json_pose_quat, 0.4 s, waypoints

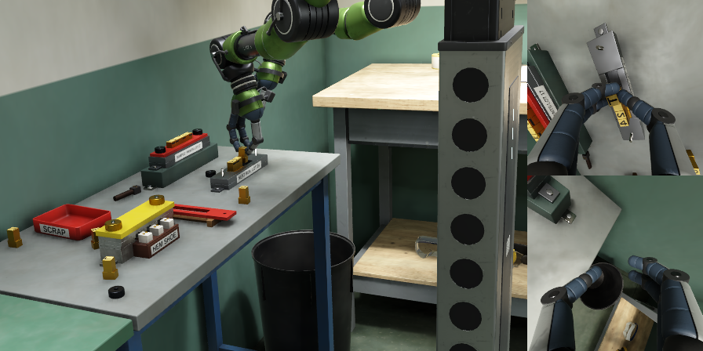R 543 -297 110, 56 -9 -82, 50 -75 43, 37, tips 0 -28 145, 12 27 147, -12 26 146. L 440 -56 69, 20 -18 -96, -88 40 -26, 3, tips 0 12 145, 12 -3 144, -12 -15 147. Base. Camera -350 1433 519, 43 -85 -30, -90 -43 -6
{"right": {"position": [0.543, -0.297, 0.110], "rotation": [0.143, 0.899, 0.320, 0.263], "gripper": 0.037, "thumb": [0.000, -0.028, 0.145], "index": [0.012, 0.027, 0.147], "middle": [-0.012, 0.026, 0.146]}, "left": {"position": [0.440, -0.056, 0.069], "rotation": [0.039, -0.533, 0.835, -0.131], "gripper": 0.003, "thumb": [0.000, 0.012, 0.145], "index": [0.012, -0.003, 0.144], "middle": [-0.012, -0.015, 0.147]}, "base": [0.000, 0.000, 0.000]}

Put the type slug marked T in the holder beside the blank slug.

{"right": {"thumb": [0.000, -0.028, 0.146]}, "left": {"position": [0.439, -0.053, 0.061], "rotation": [0.028, -0.534, 0.835, -0.130], "gripper": 0.000, "thumb": [0.000, 0.007, 0.143], "index": [0.012, -0.002, 0.144], "middle": [-0.012, -0.005, 0.143]}}
